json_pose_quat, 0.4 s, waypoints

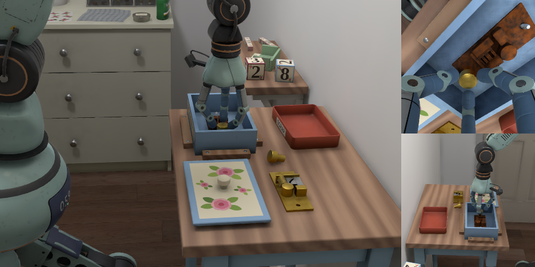R 377 68 56, 0 0 -100, 91 42 0, 28, tips 0 -22 147, 19 11 147, -19 12 147. Base. Camera 346 -911 541, -1 88 -47, 100 3 2
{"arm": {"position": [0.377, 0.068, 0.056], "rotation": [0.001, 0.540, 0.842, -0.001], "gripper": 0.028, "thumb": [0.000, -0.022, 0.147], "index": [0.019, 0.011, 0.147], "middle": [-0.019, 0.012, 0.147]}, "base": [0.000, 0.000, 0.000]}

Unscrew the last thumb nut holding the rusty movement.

{"arm": {"position": [0.377, 0.068, 0.046], "rotation": [0.002, 0.540, 0.842, -0.001], "gripper": 0.006, "thumb": [0.000, -0.009, 0.141], "index": [0.002, 0.001, 0.139], "middle": [-0.003, 0.002, 0.138]}}
